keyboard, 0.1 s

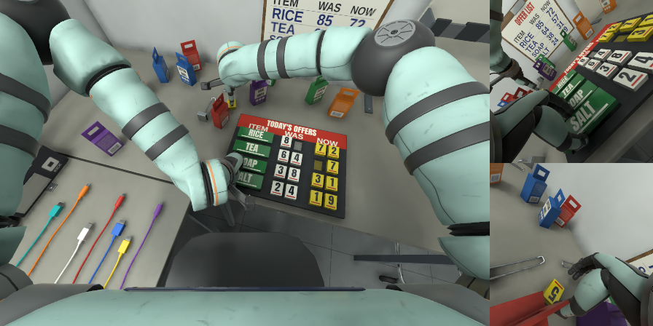R -46 453 481, 0 100 0, -11 0 99, 51, tips 13 8 104, 18 72 106, 4 71 105. L -23 466 196, 2 100 0, -27 0 -96, 32, tips 13 -14 104, 17 -59 105, 4 -59 105. Base. Head 0 54. Camera 501, 0 89 45, 100 0 0

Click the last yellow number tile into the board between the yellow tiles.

R> f11 x8 thumb 0 2 0 index 0 -2 0 middle 0 -2 0 L> f3 x15
